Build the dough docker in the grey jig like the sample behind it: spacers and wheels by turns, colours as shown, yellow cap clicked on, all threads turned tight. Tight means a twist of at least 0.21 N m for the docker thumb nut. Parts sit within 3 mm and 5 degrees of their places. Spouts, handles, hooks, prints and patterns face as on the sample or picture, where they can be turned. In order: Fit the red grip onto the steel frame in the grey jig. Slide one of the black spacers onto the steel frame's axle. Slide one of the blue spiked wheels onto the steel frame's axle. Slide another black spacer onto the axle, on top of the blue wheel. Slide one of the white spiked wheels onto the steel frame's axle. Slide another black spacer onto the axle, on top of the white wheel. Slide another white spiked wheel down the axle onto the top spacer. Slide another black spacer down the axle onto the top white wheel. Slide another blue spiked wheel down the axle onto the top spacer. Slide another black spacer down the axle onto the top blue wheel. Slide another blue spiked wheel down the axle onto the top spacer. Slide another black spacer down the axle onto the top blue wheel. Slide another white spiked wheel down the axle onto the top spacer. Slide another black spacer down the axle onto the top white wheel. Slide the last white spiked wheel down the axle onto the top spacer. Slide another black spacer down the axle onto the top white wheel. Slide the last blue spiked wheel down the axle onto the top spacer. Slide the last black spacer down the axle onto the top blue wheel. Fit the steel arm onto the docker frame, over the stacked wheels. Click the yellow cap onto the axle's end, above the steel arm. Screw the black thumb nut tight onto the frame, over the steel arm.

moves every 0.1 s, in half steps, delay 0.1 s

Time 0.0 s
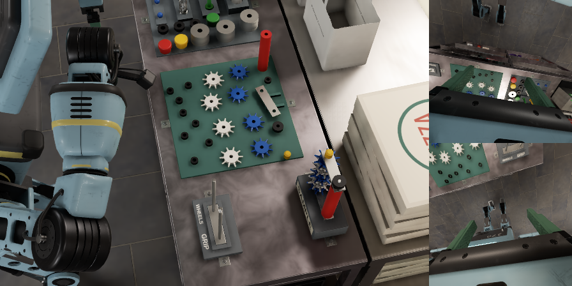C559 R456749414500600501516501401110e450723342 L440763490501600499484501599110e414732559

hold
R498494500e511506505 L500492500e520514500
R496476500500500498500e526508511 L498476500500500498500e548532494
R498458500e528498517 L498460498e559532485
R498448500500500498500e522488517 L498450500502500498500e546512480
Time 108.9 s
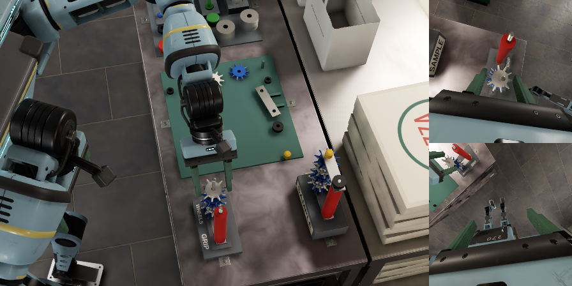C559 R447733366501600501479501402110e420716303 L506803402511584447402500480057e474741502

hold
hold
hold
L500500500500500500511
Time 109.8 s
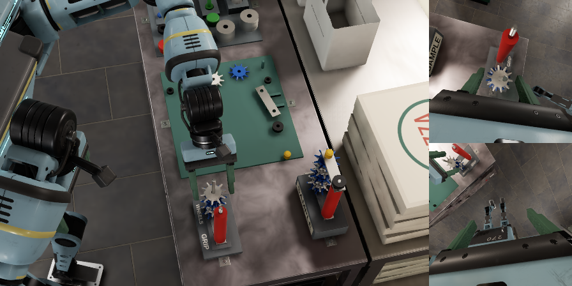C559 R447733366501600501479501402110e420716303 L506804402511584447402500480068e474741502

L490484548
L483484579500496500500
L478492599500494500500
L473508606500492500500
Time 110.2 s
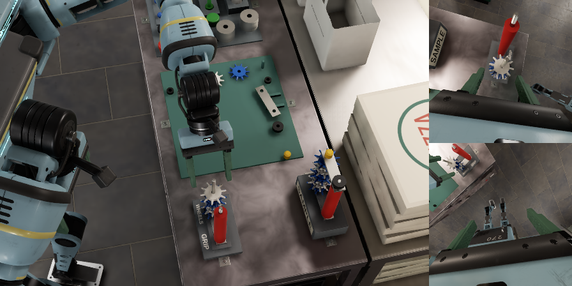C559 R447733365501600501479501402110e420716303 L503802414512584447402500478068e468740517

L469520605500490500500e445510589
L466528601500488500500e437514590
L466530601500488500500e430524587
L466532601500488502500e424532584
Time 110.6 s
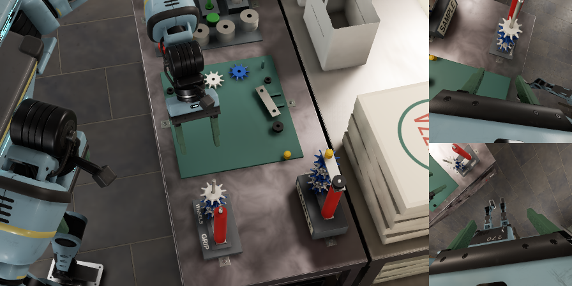C559 R447733366501600501479501402110e420716303 L497805434516584448404500471068e458743532

L466532601500488502500e418534575
L464532601500488502500
L464532601502490500500
L464534601502490500500
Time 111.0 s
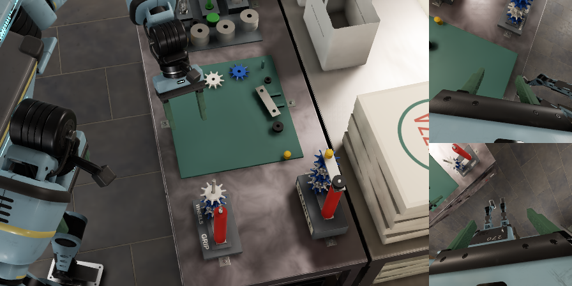C559 R447733366501600501479501402110e420716303 L489813459521584449408500462068e434753552

L466532601500488500500
L466530601500488502500
L467530595500490502500
L475530574500492500500e415534512
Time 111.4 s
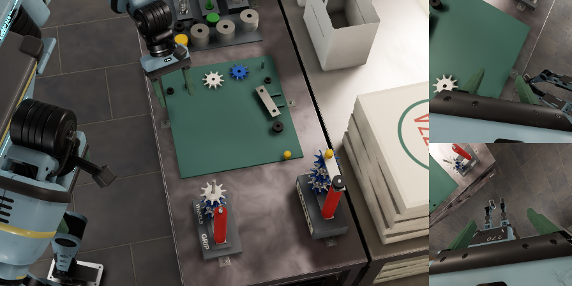C559 R447733366501600501479501402110e420716303 L482820480525584451411500454068e410761560

L484526550500494500500
L493514525
hold
hold
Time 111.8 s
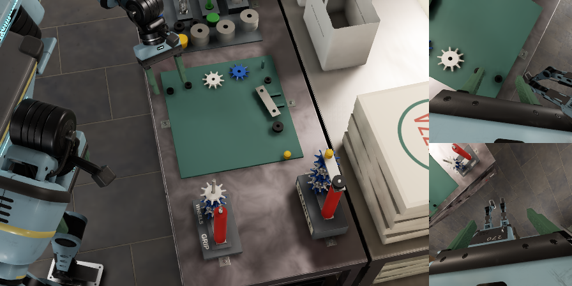C559 R447733366501600501479501402110e420716303 L478824490527584452413500451068e402765561

hold
L502506500502498500461
L502512500
L502516500500500500500
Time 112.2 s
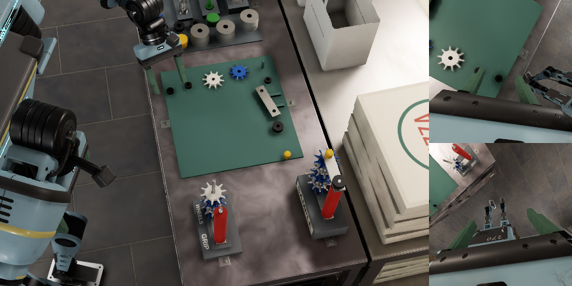C559 R447733366501600501479501402110e420716303 L479824490527584453413500451059e403764561

L502518500
L500520500
L500518500e510490501
L500510500
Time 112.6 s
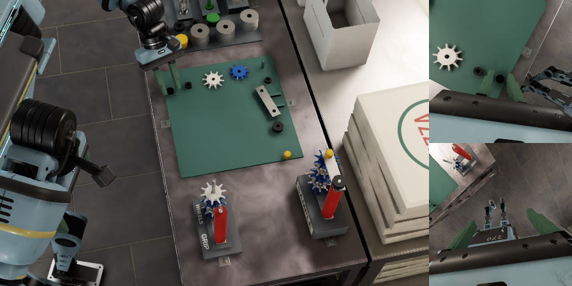C559 R447733366501600501479501402110e420716303 L479829490527584453413500451029e405763561

L500504500
hold
hold
L500500500500500500471
hold
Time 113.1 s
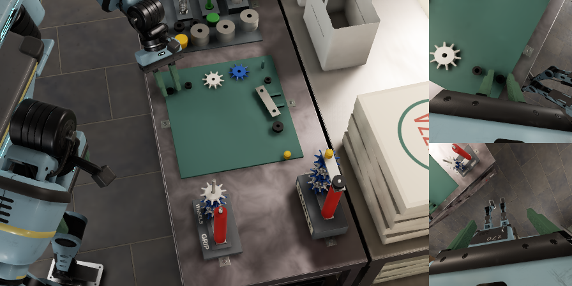C559 R447733366501600501479501402110e420716303 L479829489527584453413500451029e405763561

hold
hold
L500488500
L500468498
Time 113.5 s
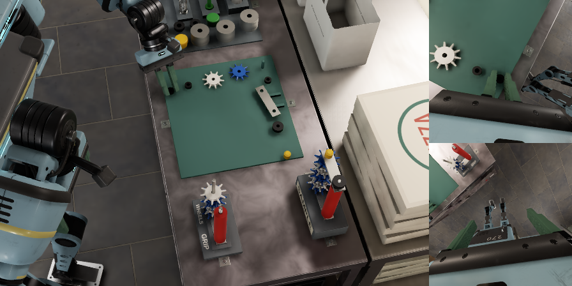C559 R447733366501600501479501402110e420716303 L479829489527584453413500451017e405763561

L506450481
L515440456
L522440433
L524448418
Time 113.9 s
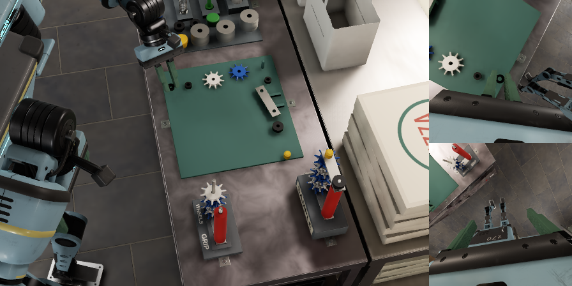C559 R446733366501600501479501402110e420716303 L481818483527584453413500451017e411760560

L527454412
L527456410
L525456410e594462460
L525456412e589454455
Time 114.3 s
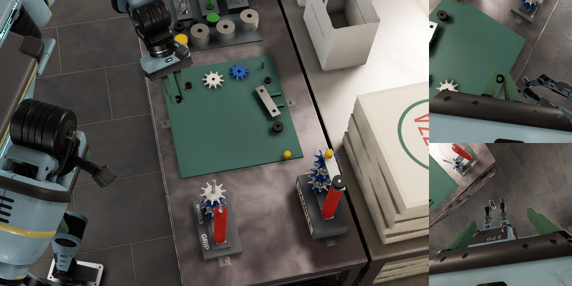C559 R447733366501600501479501402110e420716303 L486808464527584453413500451017e432754553

L527456412
L527456412
L525454410
L525456412
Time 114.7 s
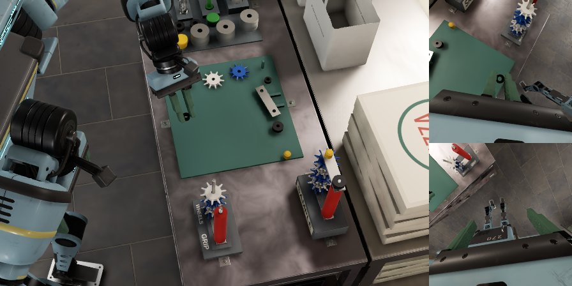C559 R447733366501600501479501402110e420716303 L492799445526584452413500451017e450744541

L527456412
L527456412
L527458410e550460417
L529462408e544460416
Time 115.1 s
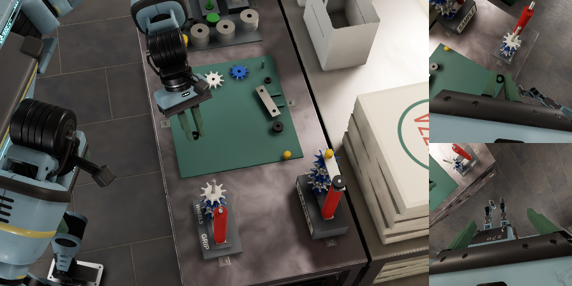C559 R447733366501600501479501402110e420716303 L497789426526584452413499451017e462736524

L533472409
L533486409
L531498424500500498500
L522514451
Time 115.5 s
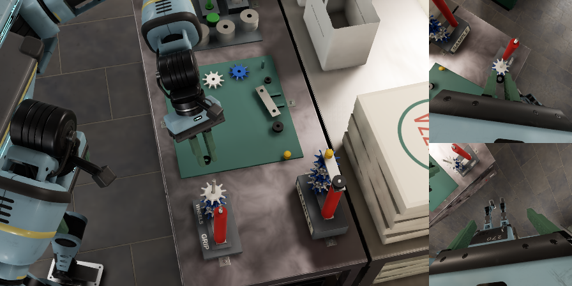C559 R447733366501600501479501402110e420716303 L504784406526584452413499451017e470732505

L511518476
L503510494
hold
hold
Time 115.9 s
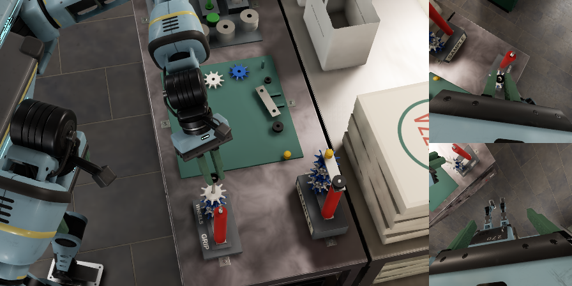C559 R447733366501600501479501402110e420716303 L506787402527584452413500451017e472733502

hold
L500502500
hold
L500504500
L500506500
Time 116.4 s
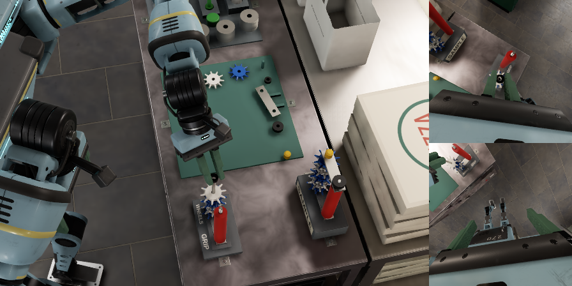C559 R447733366501600501479501402110e420716303 L506787402527584452413500451017e472734502

L498510500
L498512500
L500520500
L500530500
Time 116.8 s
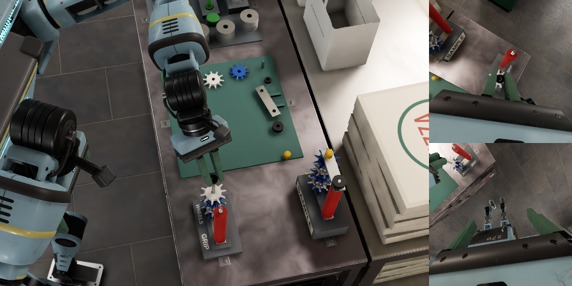C559 R447733366501600501479501402110e420716303 L506789402527584452413500451017e472735502

L500546500
L500554500e505518495
L500548500
L500530500
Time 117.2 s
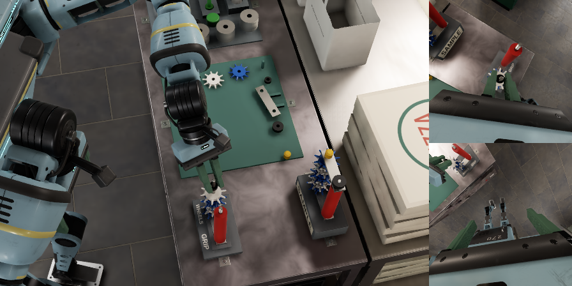C559 R447733366501600501479501402110e420716303 L506799402527584452413500451017e473739502

L500518500
L500504500
hold
hold
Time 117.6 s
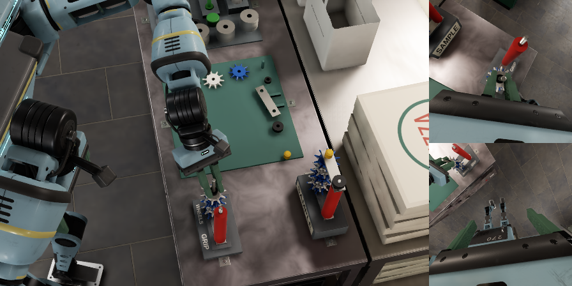C559 R447733366501600501479501402110e420716303 L506802402527584452413500451017e474740501

L500500500500500500540
L500500500500500500540
L500500500500500500540
L500500500500500500536
hold
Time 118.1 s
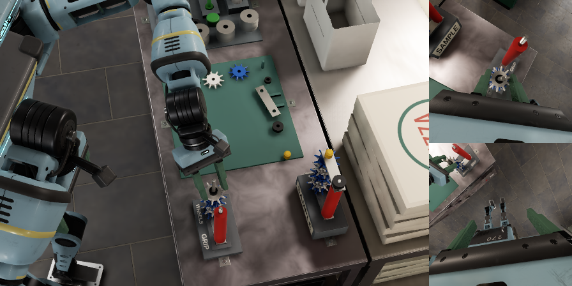C559 R447733366501600501479501402110e420716303 L506802402527584452413500451054e474740501

hold
hold
hold
L495496511
L485488528
